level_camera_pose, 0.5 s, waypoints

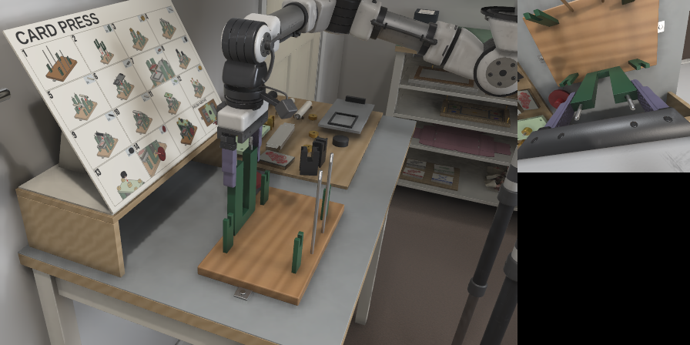R -15 412 766, -1 100 0, -39 0 -92, 96. Base. Camera 550, 2 48 88, 100 -4 0
R496603442499600500461500408096 B500500500

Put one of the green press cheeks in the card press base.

R496603442499600500461500408106
